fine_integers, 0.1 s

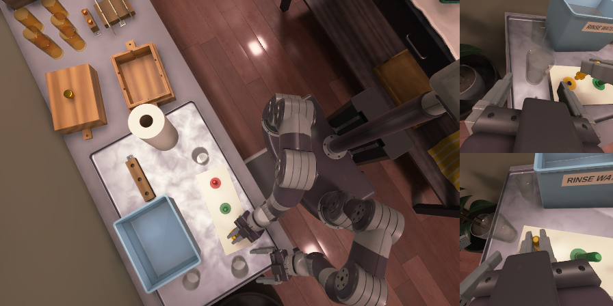R 424 101 110, 75 14 -64, 19 -98 0, 15. L 398 235 95, 78 -28 -56, -31 -95 3, 94. Base. Camera 358 -48 1123, -8 -13 -99, -86 51 1
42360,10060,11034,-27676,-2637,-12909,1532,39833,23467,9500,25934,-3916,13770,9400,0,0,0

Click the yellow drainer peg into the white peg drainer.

42016,10836,10780,-27568,-2833,-12853,0,39890,23402,9568,25945,-4223,13917,9400,-4,5,2
